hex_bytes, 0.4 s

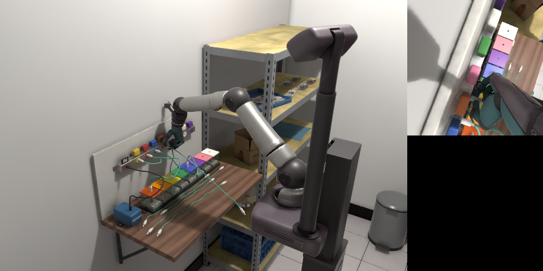R -185 785 1596, -63 69 -36, 48 70 52, 0, tips 15 36 105, 19 56 108, 6 45 63, -10 43 56, -22 42 50. Base. Camera 1854, 0 41 91, 100 0 0

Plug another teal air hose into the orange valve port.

811800802800800800FE78008008008008008008008008008008008008008008007FC800800
